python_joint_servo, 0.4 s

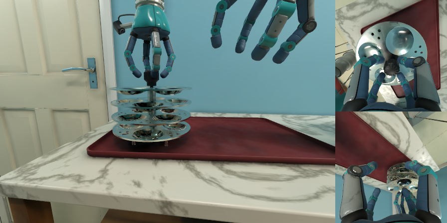R joints 139 43 -107 102 -51 50 150, 431 8 193, 20 31 -93, -24 93 26, 80, tips 0 -46 123, 47 0 123, 0 47 123, -46 0 123. L joints 128 59 -109 97 -55 78 94, 470 196 164, 0 0 -100, 75 67 0, 42, tips 0 27 122, 28 0 123, 0 -28 123, -28 0 123. Torso joints 318. Base. Head 22 11. Camera 165 34 142, 91 36 -20, 37 -93 0
right.servo_j([2.430, 0.747, -1.867, 1.786, -0.882, 0.868, 2.620])
right.gripper.move(0.080)
right.move_thumb(0.000, -0.046, 0.123)
right.move_index(0.047, 0.000, 0.123)
right.move_middle(0.000, 0.047, 0.123)
right.move_ring(-0.046, 0.000, 0.123)
left.servo_j([2.235, 1.026, -1.895, 1.698, -0.960, 1.362, 1.645])
left.gripper.move(0.042)
left.move_thumb(0.000, 0.027, 0.122)
left.move_index(0.028, 0.000, 0.123)
left.move_middle(0.000, -0.028, 0.123)
left.move_ring(-0.028, 0.000, 0.123)
torso.move(0.318)
base.move(0.000, 0.000, 0.000)
head.move(0.379, 0.197)

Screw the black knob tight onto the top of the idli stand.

right.move_thumb(0.000, -0.047, 0.123)
left.servo_j([2.349, 0.985, -2.067, 1.696, -0.863, 1.273, 2.503])
left.move_thumb(0.000, 0.028, 0.122)
left.move_ring(-0.029, 0.000, 0.122)
